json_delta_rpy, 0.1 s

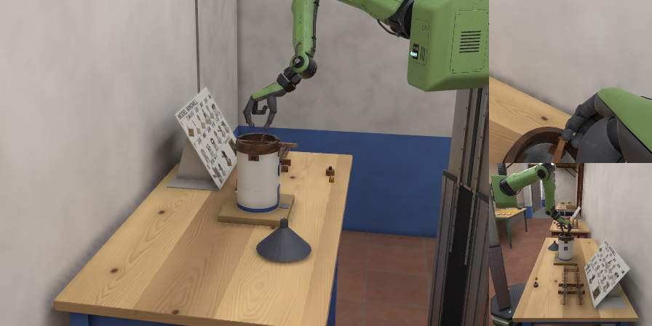R 461 -334 1087, 18 12 -98, 88 -46 11, 29, tips 15 25 125, 24 69 125, 6 69 125, -10 40 66. Base. Camera 978 1500 1643, -23 -91 -34, -97 25 0

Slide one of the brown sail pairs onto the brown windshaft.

{"arm": {"position": {"x": 10.7, "y": -15.4, "z": 3.2}, "rotation": {"roll": -0.4, "pitch": -1.4, "yaw": -1.7}, "grip": 0.44}}
